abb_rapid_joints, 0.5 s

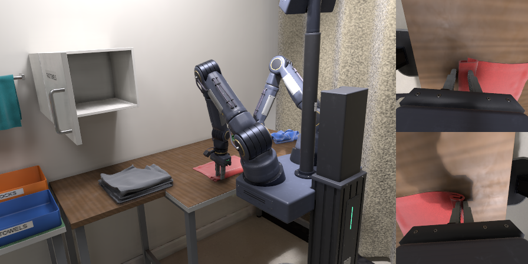R joints -9 49 1 121 -67 23 -13, 382 -124 21, 6 0 -100, -100 6 -6, 6. L joints -16 48 -4 122 -66 19 -16, 383 111 30, 10 -1 -99, 99 -4 10, 28. Torso joints 536. Base. Camera -707 957 665, 80 -53 -28, -57 -82 -6
T_ROB_R: MoveAbsJ [-8.8,49.1,0.9,120.8,-66.8,23.3,-12.7], vmax, fine, tool0;
T_ROB_R: g_MoveTo 6.3;
T_ROB_L: MoveAbsJ [-15.7,48.3,-4.0,122.0,-65.5,19.1,-16.1], vmax, fine, tool0;
T_ROB_L: g_MoveTo 28.0;
Set_torso [536.2];
Set_base [0.0,0.0,0.0];

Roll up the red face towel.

T_ROB_R: MoveAbsJ [-8.7,49.5,0.8,120.6,-66.9,23.2,-12.7], vmax, fine, tool0;
T_ROB_R: g_MoveTo 6.6;
T_ROB_L: MoveAbsJ [-16.6,51.1,-6.2,120.9,-67.6,16.7,-13.9], vmax, fine, tool0;
T_ROB_L: g_MoveTo 24.9;
Set_base [0.0,0.1,0.0];
